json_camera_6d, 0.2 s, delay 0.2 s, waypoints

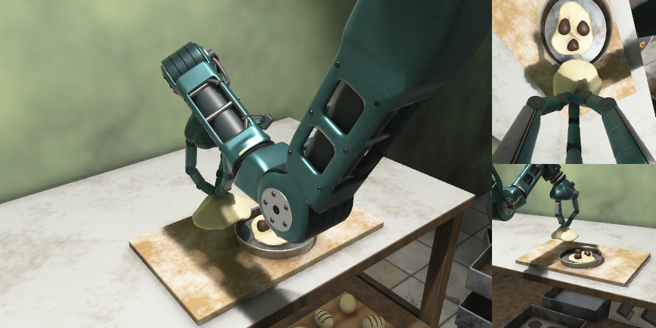R -52 41 836, 2 89 45, -38 42 -82, 3, tips 0 -10 151, 6 4 151, -10 6 152. Base. Camera 543, -2 -89 -45
{"arm": {"position": [-0.052, 0.041, 0.836], "rotation": [0.924, 0.157, -0.348, -0.382, 0.420, -0.823], "gripper": 0.003, "thumb": [0.000, -0.010, 0.151], "index": [0.006, 0.004, 0.151], "middle": [-0.010, 0.006, 0.152]}, "base": [0.000, 0.000, 0.000]}

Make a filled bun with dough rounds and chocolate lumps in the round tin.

{"arm": {"position": [0.043, 0.042, 0.852], "rotation": [0.920, 0.160, -0.358, -0.392, 0.414, -0.822], "gripper": 0.003, "thumb": [0.000, 0.004, 0.144], "index": [-0.012, -0.007, 0.138], "middle": [0.011, -0.006, 0.139]}, "base": [0.000, 0.000, 0.000]}
